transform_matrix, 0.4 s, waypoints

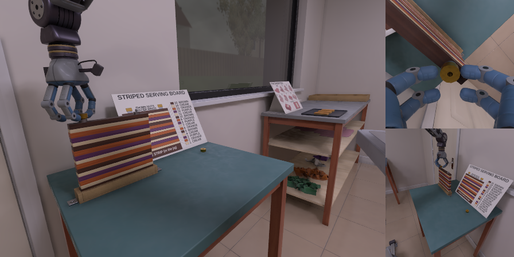R 887 60 1054, -1 0 -100, -46 89 0, 28, tips 18 -22 130, 18 22 131, -18 22 130, -18 -22 130. Base. Camera 385 331 1132, 48 -85 -23, -87 -49 -4
matrix: -0.888 -0.460 -0.007 0.887 -0.460 0.888 0.001 0.060 0.006 0.004 -1.000 1.054; gripper: 0.028; thumb: 0.018 -0.022 0.130; index: 0.018 0.022 0.131; middle: -0.018 0.022 0.130; ring: -0.018 -0.022 0.130
base: 0.000 0.000 0.000

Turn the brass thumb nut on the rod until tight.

matrix: -0.352 -0.936 -0.009 0.877 -0.936 0.352 0.005 0.068 -0.002 0.010 -1.000 1.054; index: 0.018 0.022 0.130; middle: -0.018 0.021 0.131; ring: -0.018 -0.021 0.130
